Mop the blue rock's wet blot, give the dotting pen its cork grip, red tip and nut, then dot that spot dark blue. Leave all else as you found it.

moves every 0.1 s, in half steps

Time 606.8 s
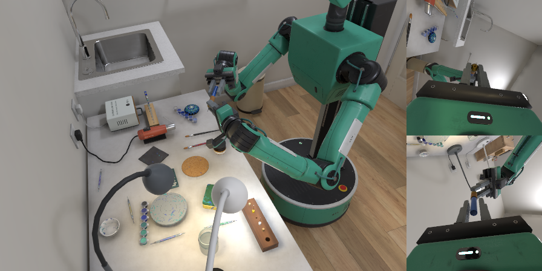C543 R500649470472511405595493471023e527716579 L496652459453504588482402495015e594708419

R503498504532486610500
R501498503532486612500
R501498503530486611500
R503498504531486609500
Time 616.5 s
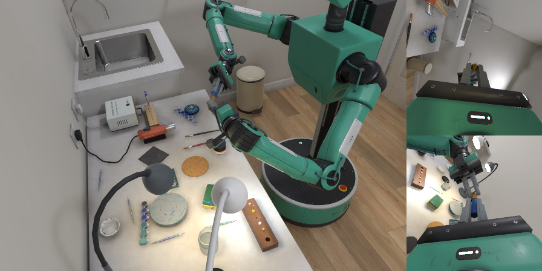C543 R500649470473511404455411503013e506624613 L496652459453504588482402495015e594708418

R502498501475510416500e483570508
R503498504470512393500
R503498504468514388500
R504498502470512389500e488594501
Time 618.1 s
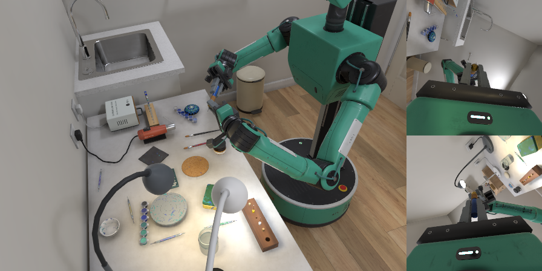C543 R500649470472511405549587496013e511697598 L496652459454503589482402494015e594708418

R504494500468512390500
R504494500468512390500
R504494502468512390500
R504494502466512389500e572562417
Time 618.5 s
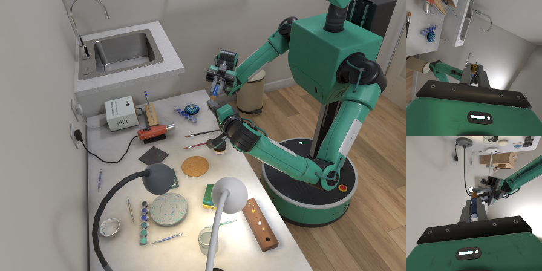C543 R500649470471512405594523475013e523713584 L496652459453503588482402494015e594708419

R502494501468512390500
R502496501468512390500
R501496503469510397500
R501496503478506434500
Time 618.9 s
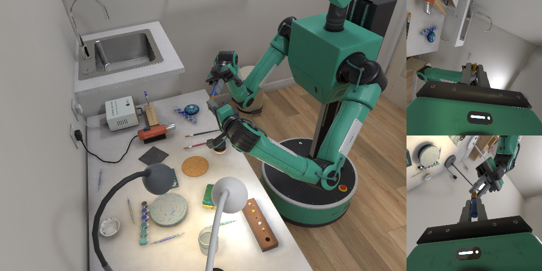C543 R500649470473512405574440471013e538722566 L496652459453503588482402494016e594708419

R501496503490502473500
hold
R501496503499500502500
R503496504499500502510
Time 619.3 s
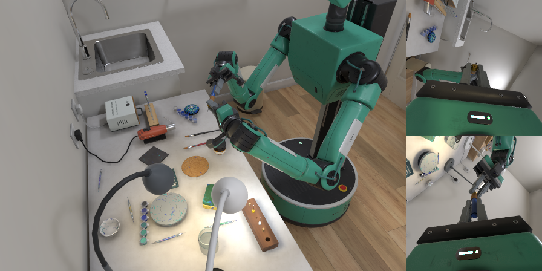C543 R500649470473512405571436472013e540723564 L496652459453503588482402494015e594708419

hold
hold
hold
R501498503503500508500
R502498501512494545500
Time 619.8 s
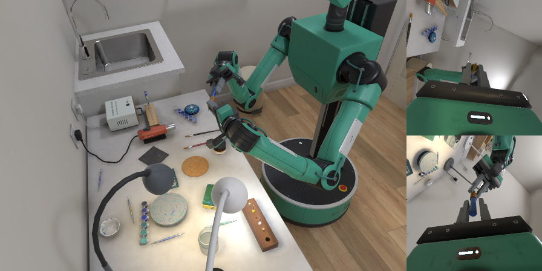C543 R500649470473512405572437472023e540723564 L496652459453504588482402495015e594708418

R502498501524490586500
R500498504530488607500e427464581
R502498505531486609500
R504498502531486609500
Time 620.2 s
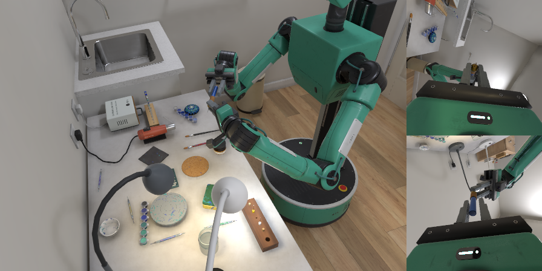C543 R500649470472511405596503472023e526716579 L496652459453504588482402495015e594708418

R504498502532486612500
R503498504532488612500
R501498503531486609500
R501498503531486609500
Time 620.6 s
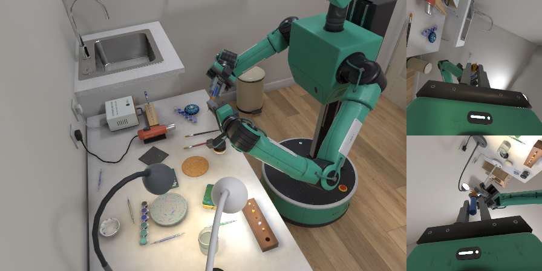C543 R500649470472511405571569487023e514701595 L496652459453504588482402495015e594708418

R501498503531486609500
R504498502532486612500
R504498502532486612500
R503498504531488609500
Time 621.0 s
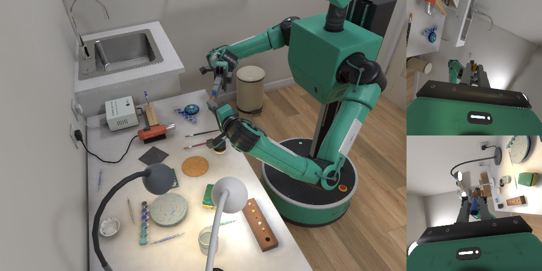C543 R500649470472511405500599512023e505683606 L496652459453504588482402495015e594708418

R503498504531488609500
R504498502532486612500
R502498501531486609500
R502498501531486609500
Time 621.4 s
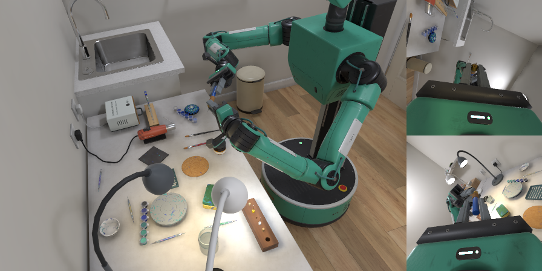C543 R500649470472510405422556529023e502663612 L496652459453504588482402495015e594708418

R502498501531486609500e495414511
R504498502531486609500
R504500502532488610500
R504498502532488610500
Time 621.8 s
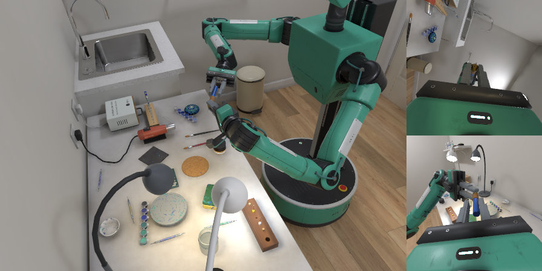C543 R500649470472510404406477525023e502645614 L496652459453504588482402495015e594708418

R504498502532486610500
R502498501531486609500
R502498501528488601500
R502498501518492566500
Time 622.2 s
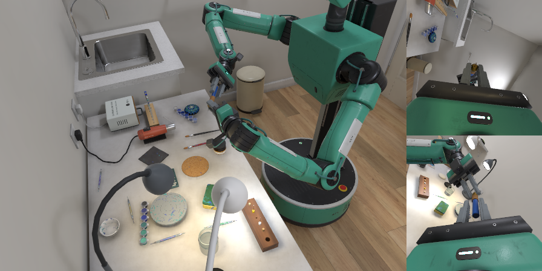C543 R500649470473510404443418508023e505627613 L496652459453504588482402495015e594708418

R501498503508496526500
R501500503
hold
R504498502499500497477
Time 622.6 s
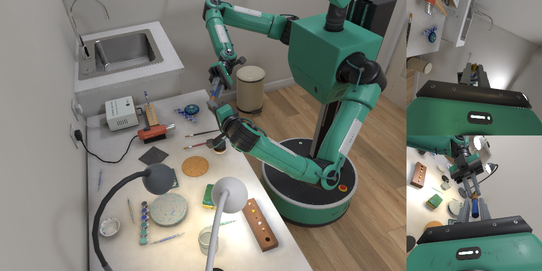C543 R500649470473511404460408501023e505625613 L496652459453504588482402495015e594708418

hold
hold
hold
R501500503499502493500
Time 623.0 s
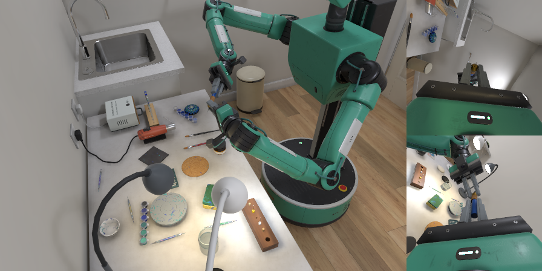C543 R500649470473510404459409501013e505625613 L496652459453504588482402495015e594708418

R502498501487506457500
R502498501477510417500
R501500503470512393500e483586508
R501500503469514386500
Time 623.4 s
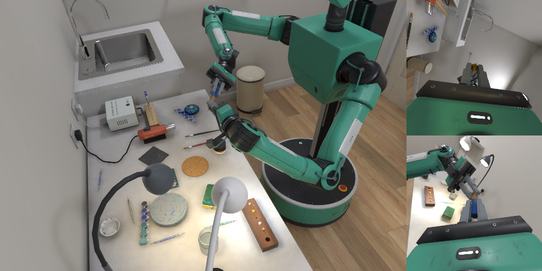C543 R500648470472510404422439516013e503635614 L496652459454504588481402495015e594708418

R504500502469514386500
R504500500468512388500
R506500501469512386500e497600488
R506500501468510388500
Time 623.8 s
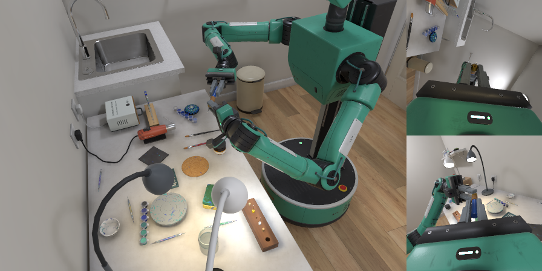C543 R500648470471510405406518530013e501655613 L496652459454505589481402495015e594708418

R506500501468510388500
R506500501468510388500
R506498501468510388500
R507498499468510388500
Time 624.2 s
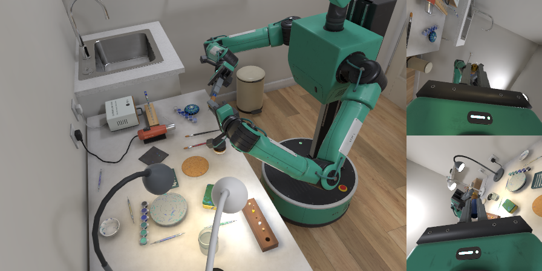C543 R499649470471511405452585524013e504674609 L497652459454504589482402495015e594707418

R507498499468510388500
R507498499467512387500
R506496501467512387500
R506496501467512387500
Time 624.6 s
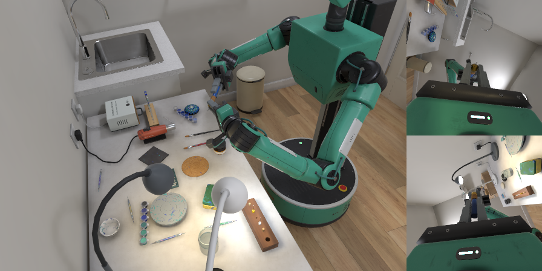C543 R500649470471511405530595502013e510693600 L497652459454504589482402494015e594708418

R506496501468512388500
R506496501468512390500
R504496502467512387500
R502496501467512387500
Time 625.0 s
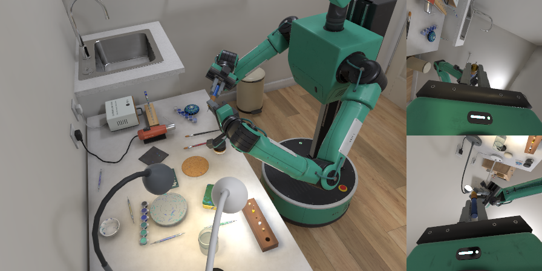C543 R500649469471511405587544479014e520710587 L496652459453503588481402494016e595708419

R502496501468510388500
R504496502468510388500
R503498504469512386500e578544408
R504498502470510393500
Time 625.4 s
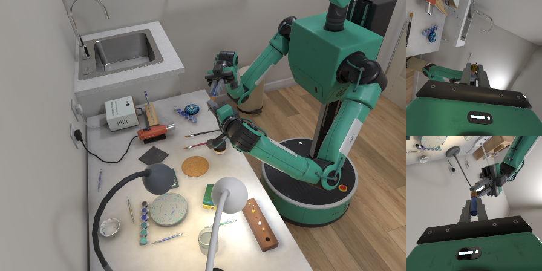C543 R500649469472511405588463469014e535721570 L496652459453504588481402495016e595708418

R504498502479506431500
hold
hold
hold
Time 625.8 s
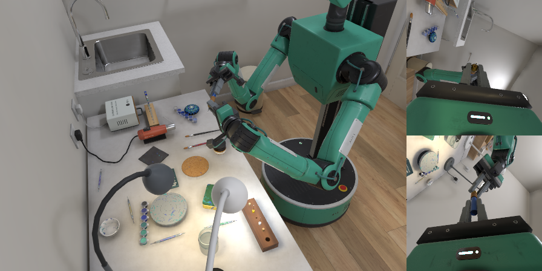C543 R500649469472511405571436471013e541723562 L496652459454504588481402495015e594707418

R504498502500498500515
hold
hold
hold
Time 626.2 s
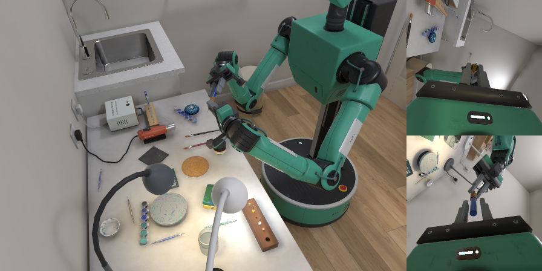C543 R500649469473512404571436472028e541723562 L496652459453504588482402495015e594708418

R503496504499500502500
R502496501494506504500
R500498500489512506500
R499498497481518509500
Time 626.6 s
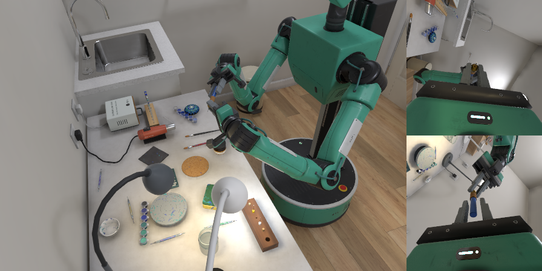C543 R500649469467505406571436471028e544725562 L496652459453504588482402495015e594708418

R499496497473522510500e548536500
R499496497471526511500e548536505
R496496498473526511500
R496496498476522509500e545524494
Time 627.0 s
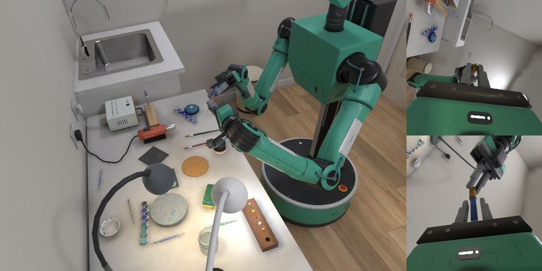C543 R499648468452485414571436472028e555732561 L496652459453504588482402495015e594708418

R499498497481514507500e523514502
R499498502491508505500
hold
hold
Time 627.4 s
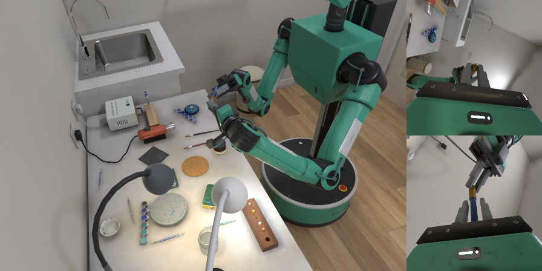C543 R499648467448479417572436472028e559734561 L496652459453504588482402495015e594708418

hold
hold
hold
R498498504
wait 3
R501498503498500499472
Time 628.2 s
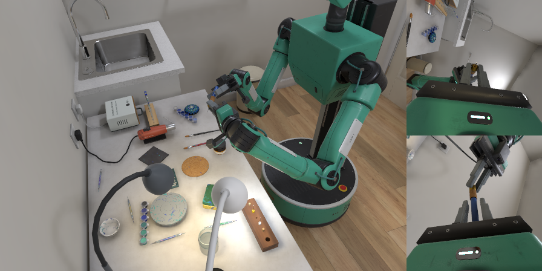C543 R499648467448479417572436472028e558734561 L496652459453504588482402495015e594708418

hold
hold
hold
L501498503500500500516
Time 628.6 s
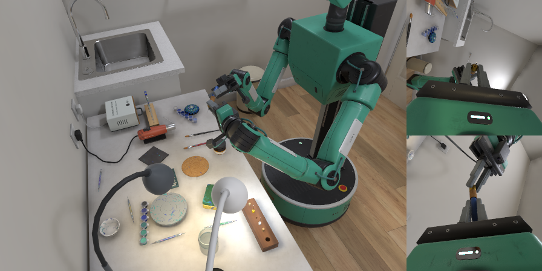C543 R499648467448478417571436472013e559734561 L496652459453504588482402495015e594708418

hold
hold
hold
R502496505
R507496519
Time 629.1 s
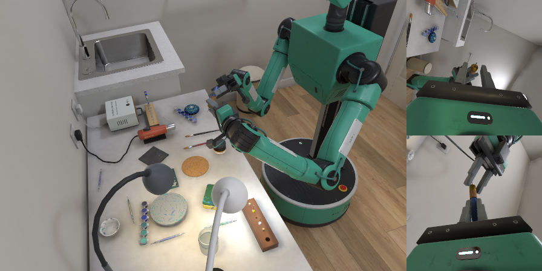C543 R499648467448478417571436472013e559734561 L496652459453504588482402495031e594708418

R511494534
R513494552502500501500
R512494565504500500500
R497504573515498496500e456500561
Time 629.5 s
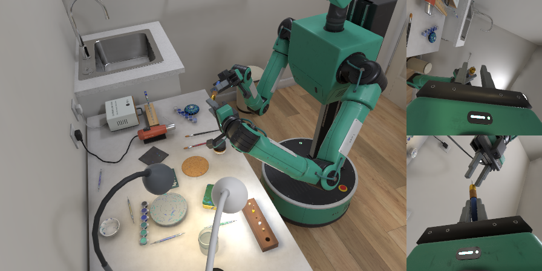C543 R501648477448480417571436471013e558736567 L496652459453504588482402495031e594708418

R477516578528498493500
R456526579539498492500
R448536579547498489500
R442542581550496488500
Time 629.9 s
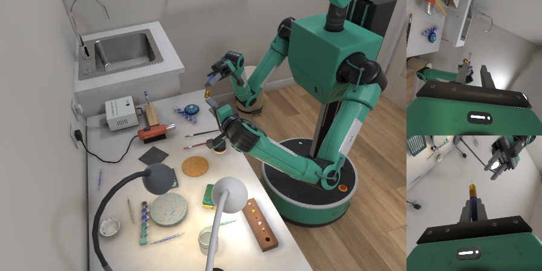C543 R494652491448500414568440459013e542731583 L496652459453504588482402495031e594708418

R441544583552496487500
R441546585552498489500 L503496504
R441548585552498489500
R442552586550498488500
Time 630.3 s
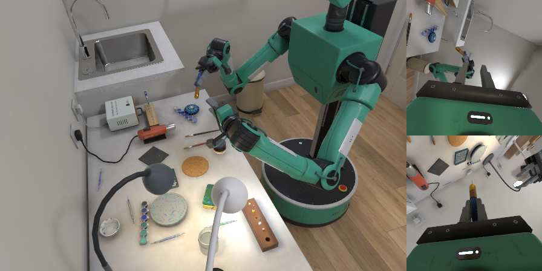C543 R480663510452540422564455438013e527720600 L496652459453504588482402495031e594708418

R442552586551498486500
R444554587550498488500
R443554588552498489500
R443556588552498489500
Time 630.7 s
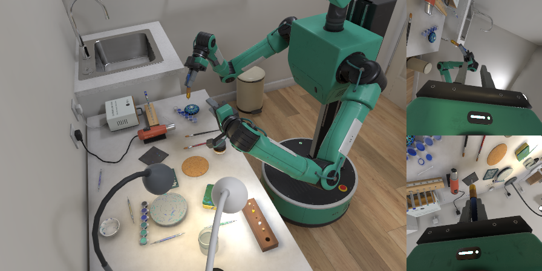C543 R468675528458569441562475426013e519709613 L496652459453504588482402495031e594708418

R444554587550498488500e474442552
R449554582547498489500e475438559
R454554576542498491500e479434563
R468554554528498493500e491460547
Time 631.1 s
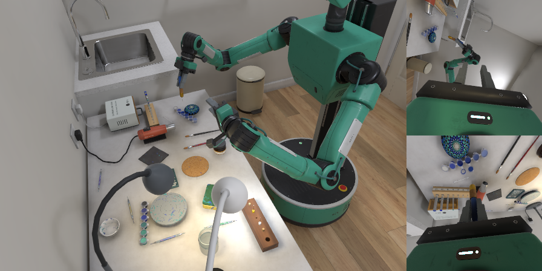C543 R457687545465588468562496421013e514697626 L496652459453504588482402495031e594708418

R483552532515500496500
R497544512507500499500
R501530503
R503514499
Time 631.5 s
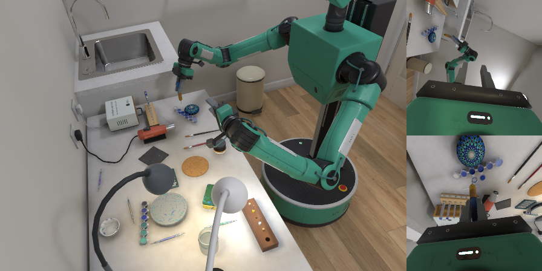C543 R454696549467591474562500421013e516697630 L496652459453504588482402495031e594708418

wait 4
R503496499 L503498499
hold
hold
R503498499
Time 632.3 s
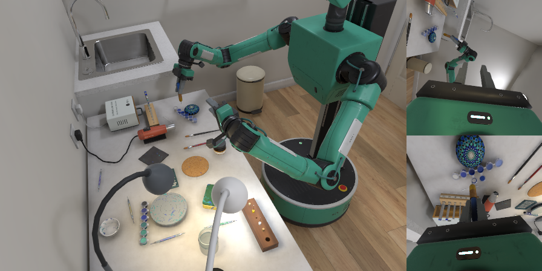C543 R454697549467591474562500421013e516697630 L496652459453504588482402495031e594708418

hold
hold
R503506499
R503516499
R503528499
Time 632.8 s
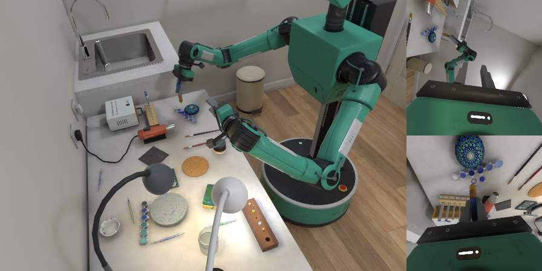C543 R454698549467591474562500421013e516698630 L496652459453504588482402495031e594708418

R503538499
R503542499
R502544501
R502534501
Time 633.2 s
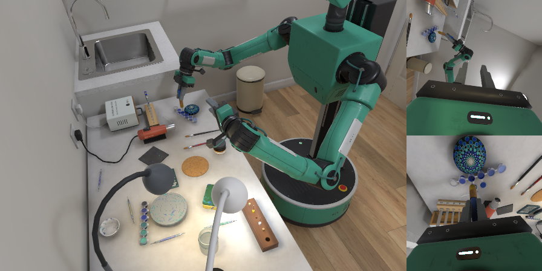C543 R454707548467591474562500421013e519702631 L496652459453504588482402495031e594708418

R502526501
R502514501
R502508501
hold
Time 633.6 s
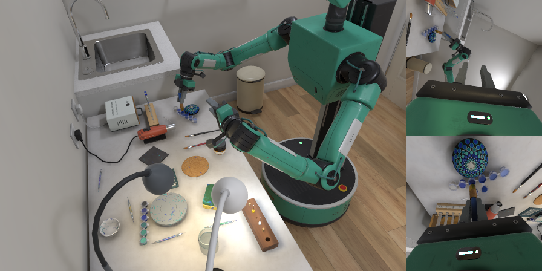C543 R454711548467591474562500421013e520703632 L496652459453504588482402495031e594708418

hold
hold
hold
hold
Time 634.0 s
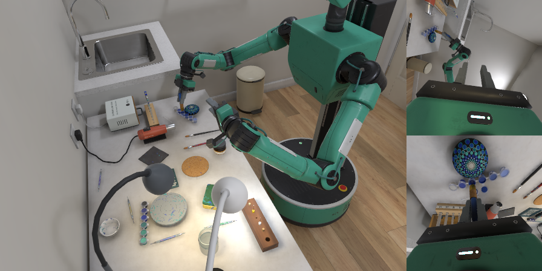C543 R454711548467591474562500421013e520703632 L496652459453504588482402495031e594708418

R502500501
R502502501
R502504501
hold
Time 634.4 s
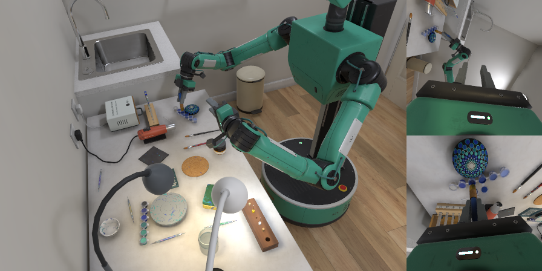C543 R454712548467591474562500421013e520703632 L496652459453504588482402495031e594708418

R502506501
hold
hold
R502494501
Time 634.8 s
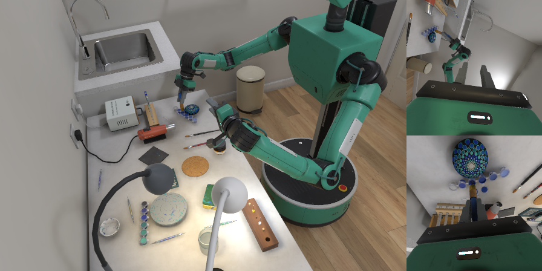C543 R454712548466590474562500421013e520704632 L496652459453504588482402495031e594708418

R502482501
R502462501
R504446500 L504498500
R515446505
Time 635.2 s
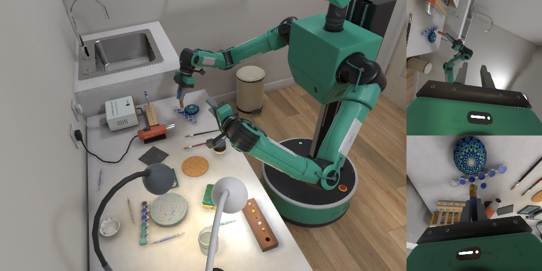C543 R455705548467591474562500421013e518701631 L496652459453504588482402495031e594708418

R527462513
R543478522
R554490527
R559498530
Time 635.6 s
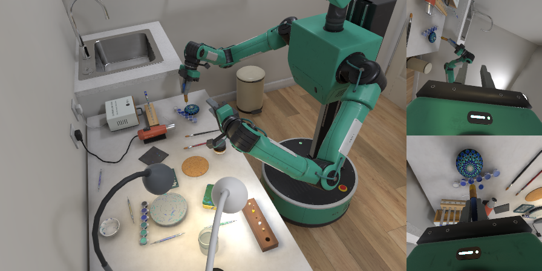C543 R461700551467591474562500421013e520700636 L496652459453504588482402495031e595708418

R554502527
R540506519
R524510511
R512512503
